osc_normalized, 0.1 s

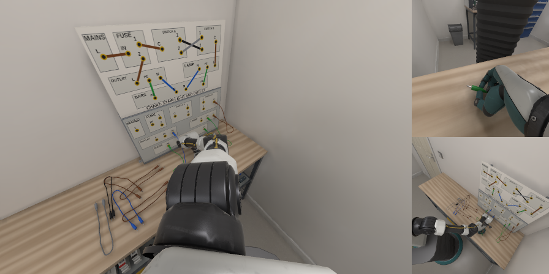R 18 -586 17, -54 -4 -84, -7 100 0, 0, tips 18 35 106, 19 56 108, 6 43 68, -10 40 61, -21 40 54. Base. Head -84 43. Camera -3 -90 750, 8 -73 -68, -99 -10 0

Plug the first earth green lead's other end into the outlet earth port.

[0.000, 0.000, 0.000, 0.000, 0.000, 0.000, 0.99, 0.000, 0.000, 0.000, 0.000, 0.000, 0.000, 0.000, 0.000, -0.011, 0.000, 0.005, -0.008, 0.000, 0.000, 0.000, 0.000, 0.000, 0.000, 0.000, 0.000]
